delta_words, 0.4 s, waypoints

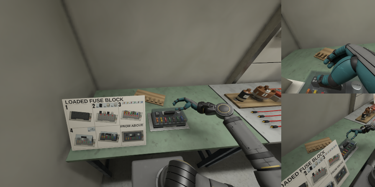R 211 426 375, -88 48 -3, -4 -1 100, 28, tips 12 19 104, 18 60 105, 3 60 106. Base. Camera 597, 0 66 76, 100 0 0

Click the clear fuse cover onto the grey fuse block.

R right 31 up 34 near 29 tipaway 0 close 1t500500500i500500500m500500500 B500500500
